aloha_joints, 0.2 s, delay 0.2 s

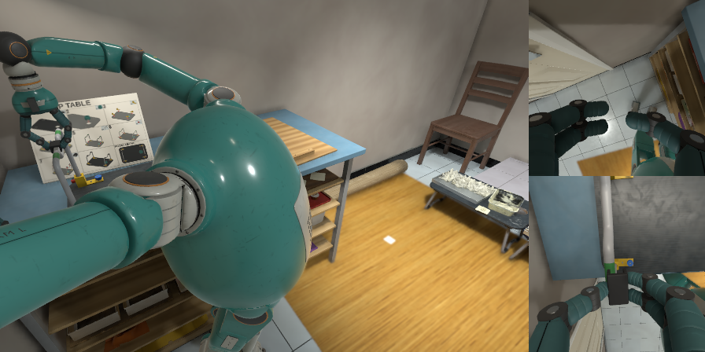R joints 116 45 -69 86 -71 102 31, 465 -55 1137, 0 0 -100, -79 -62 0, 17, tips 0 -16 144, 12 18 146, -12 18 146. L joints 109 103 -67 138 -69 97 -16, 307 314 1098, 14 13 -98, 24 -97 -10, 18, tips 0 18 129, 12 -17 131, -12 -17 131. Torso joints 467. Base. Camera -191 555 1466, 11 -84 -54, -99 -13 -1
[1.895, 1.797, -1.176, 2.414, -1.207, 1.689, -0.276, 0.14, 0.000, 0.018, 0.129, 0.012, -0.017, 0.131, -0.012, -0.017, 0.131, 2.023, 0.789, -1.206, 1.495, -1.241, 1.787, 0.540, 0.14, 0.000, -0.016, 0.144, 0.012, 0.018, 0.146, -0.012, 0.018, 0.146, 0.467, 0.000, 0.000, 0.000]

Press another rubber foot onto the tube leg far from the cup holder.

[1.898, 1.798, -1.173, 2.415, -1.204, 1.691, -0.275, 0.14, 0.000, 0.018, 0.129, 0.012, -0.017, 0.131, -0.012, -0.016, 0.131, 2.031, 0.745, -1.301, 1.424, -1.229, 1.757, 0.488, 0.01, 0.000, 0.011, 0.130, 0.012, -0.008, 0.134, -0.012, -0.007, 0.134, 0.467, 0.000, 0.000, 0.000]
